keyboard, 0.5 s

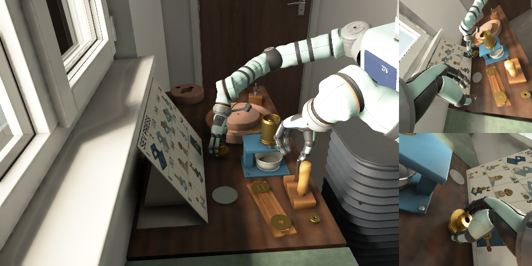R 35 624 925, -1 100 0, -47 0 -88, 52, tips 13 8 105, 18 73 105, 3 72 105. L 184 409 577, 0 100 0, 60 0 -80, 25, tips 13 -20 104, 18 -58 105, 3 -58 105. Base. Camera 661, -3 52 86, 100 5 0

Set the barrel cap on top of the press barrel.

R> d8 r100 s4 x14 thumb -1 -21 6 index 0 14 3 middle 0 8 1
